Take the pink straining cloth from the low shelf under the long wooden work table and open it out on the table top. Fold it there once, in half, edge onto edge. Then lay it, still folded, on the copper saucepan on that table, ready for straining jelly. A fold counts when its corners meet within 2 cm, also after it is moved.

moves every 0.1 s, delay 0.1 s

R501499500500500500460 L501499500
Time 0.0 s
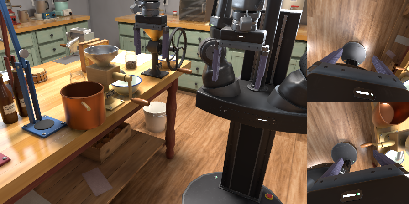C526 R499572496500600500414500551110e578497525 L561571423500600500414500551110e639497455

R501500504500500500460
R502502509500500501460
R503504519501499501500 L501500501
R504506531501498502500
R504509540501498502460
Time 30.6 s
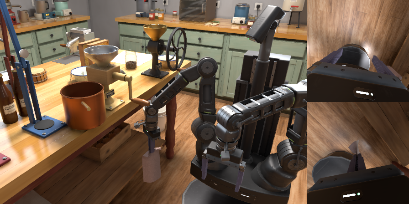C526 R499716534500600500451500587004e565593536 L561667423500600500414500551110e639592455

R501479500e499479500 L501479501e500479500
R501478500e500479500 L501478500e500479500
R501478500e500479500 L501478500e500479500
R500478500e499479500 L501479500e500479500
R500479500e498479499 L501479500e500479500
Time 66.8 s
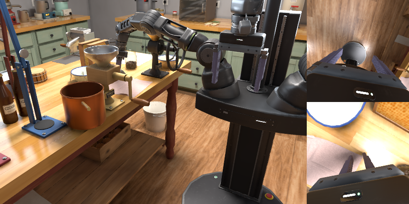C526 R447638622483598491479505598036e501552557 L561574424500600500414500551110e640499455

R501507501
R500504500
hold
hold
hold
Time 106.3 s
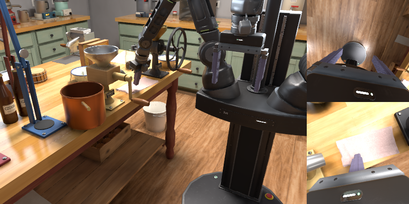C526 R474635570475593526565497576000e539503534 L561574423500600500414500551110e639499455

R485504480500498504500
R486505482500499504500
R488505483501499504500
R494506487
R499505492
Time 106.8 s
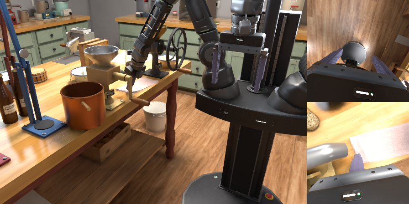C526 R468638561469591526564499577000e535505534 L561574423500600500414500551110e639499455

R504504495
R506503496
R506502496
R505502497
hold
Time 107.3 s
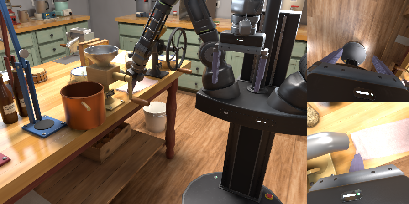C526 R470640559469591526564499577000e534505534 L561574423500600500414500551110e639499455

hold
hold
R501500500
hold
hold
R501500500
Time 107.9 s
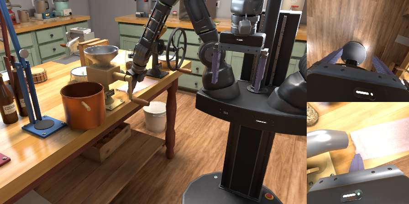C526 R470640559469591526564499577000e534505534 L561574423500600500414500551110e639499455

hold
hold
hold
R502500500
R503500499
R504501498
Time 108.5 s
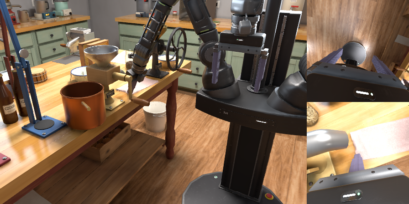C526 R470640559469591526564499577000e534505534 L561574423500600500414500551110e639499455

R504501497
R504501497
R504502498
R504502498
R504502498
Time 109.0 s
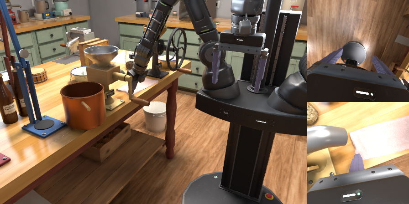C526 R471640558469591527564499577000e534505533 L561574423500600500414500551110e639499455

R503502498
hold
hold
hold
R504502498
R506502498
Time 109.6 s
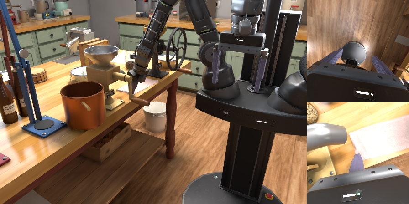C526 R472640558469591527564499577000e535505533 L561574423500600500414500551110e639499455

R508502498
R509502498
R509503498
R509503498
R510504497
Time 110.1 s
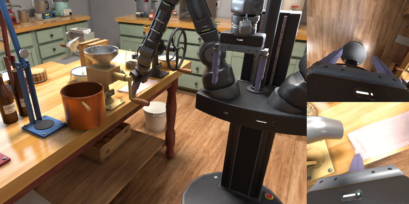C526 R475640557469591527564500577000e537504533 L561574423500600500414500551110e639499455

R510504497
R510504497
R509505498
R508504498
R507504498
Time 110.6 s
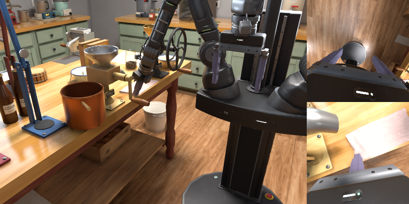C526 R479640556468591527564500577000e538503533 L561574423500600500414500551110e639499455

hold
hold
hold
R502499500
R500494501499499499538
R494491503500496500500
